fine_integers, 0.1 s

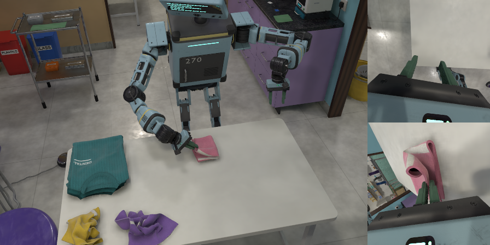R 535 -132 836, -6 74 -67, 5 -67 -74, 6. L 461 326 1007, 17 0 -99, -17 -98 -3, 55. Base. Camera 1867 -353 2172, -75 10 -65, 16 99 -5
53486,-13192,83550,-23030,-918,441,610,46097,32582,100679,-30990,2753,-2630,5488,0,0,0

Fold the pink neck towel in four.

53543,-13734,83110,-22586,-896,470,664,46098,32567,100662,-30990,2755,-2624,5488,-5,-12,0
